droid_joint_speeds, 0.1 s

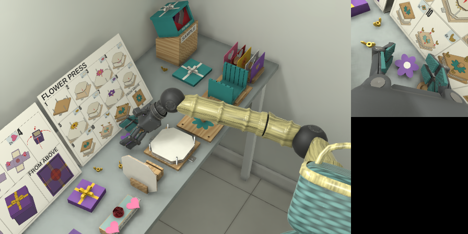R joints 69 32 113 85 88 55 -23, 917 12 843, 29 67 -68, 92 -40 0, 76. Torso joints 539. Base. Camera -182 441 2143, 60 -35 -72, -50 -87 0

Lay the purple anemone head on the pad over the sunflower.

[0.00, 0.00, 0.00, -0.01, 0.01, 0.00, -0.01, 0.51, -0.001, 0.000, 0.000, 0.00]
